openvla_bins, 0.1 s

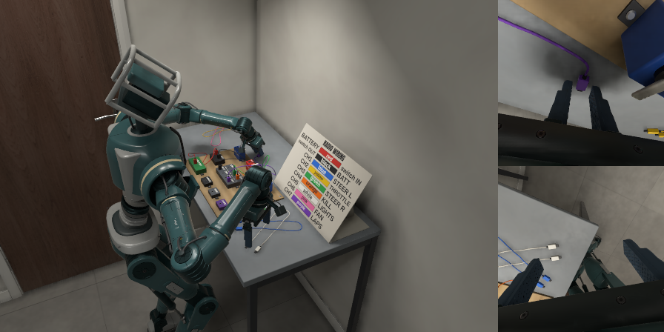R 28 204 1291, 0 82 57, -48 50 -72, 110. L 47 -68 1996, 33 54 78, -71 -40 58, 25. Base. Camera 1109, -1 -82 -57

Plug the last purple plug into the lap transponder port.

128 128 128 128 128 128 255 128 130 129 128 128 128 57 128 128 128
